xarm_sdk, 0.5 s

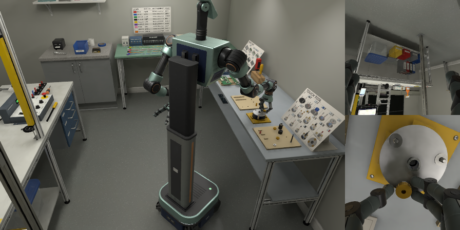R 586 -270 925, 0 -1 -100, 27 96 -1, 24, tips 0 -21 145, 12 20 146, -12 20 146. L -28 298 882, -76 10 -65, -14 -99 0, 126, tips 0 75 145, 12 -74 147, -12 -74 147. Base. Camera -1138 -912 1964, 60 59 -54, 69 -72 -1
right.set_servo_cartesian([585.6, -270.1, 924.6, -179.7, 0.3, 164.1])
right.set_gripper_position(163)
right.move_thumb(0.0, -21.3, 145.4)
right.move_index(11.5, 20.1, 146.4)
right.move_middle(-11.5, 20.0, 146.2)
left.set_servo_cartesian([-27.7, 298.4, 881.7, 179.7, 49.8, -8.2])
left.set_gripper_position(850)
left.move_thumb(0.0, 75.1, 145.5)
left.move_index(11.5, -74.1, 146.5)
left.move_middle(-11.5, -74.1, 146.5)
base.move(0.0, 0.0, 0.0)

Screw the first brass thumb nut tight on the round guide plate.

right.set_servo_cartesian([587.1, -269.3, 924.4, -179.7, 0.0, 230.6])
right.set_gripper_position(165)
right.move_index(11.5, 19.4, 146.2)
right.move_middle(-11.5, 20.2, 146.3)
left.set_servo_cartesian([-27.6, 298.5, 881.7, 179.7, 49.8, -8.2])
base.move(0.0, -0.1, 0.0)
